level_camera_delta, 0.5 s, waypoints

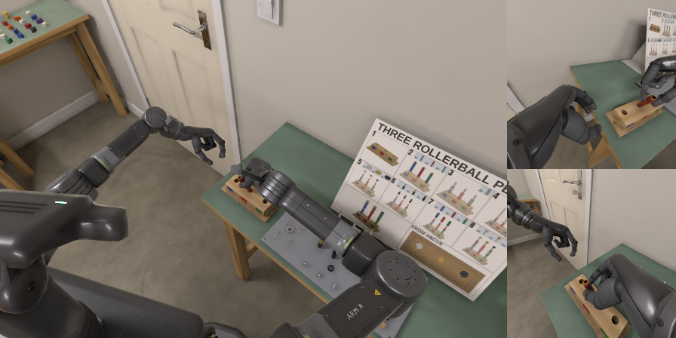R -69 785 562, -52 84 15, 19 -6 98, 3, tips 15 33 124, 16 58 125, 7 44 68, -10 41 60, -21 39 54. L -162 809 672, 43 74 -51, -76 -1 -65, 30, tips 15 -25 124, 23 -69 125, 6 -69 125, -10 -40 66, -21 -39 60. Base. Camera 868, -4 79 61, 100 5 0

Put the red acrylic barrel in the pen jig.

R507498499501500516497t501510497i501490497m500500496r499502497l500501498 L500500500500500500501t500500500i500500500m500500500r500500500l499500500 B500500500
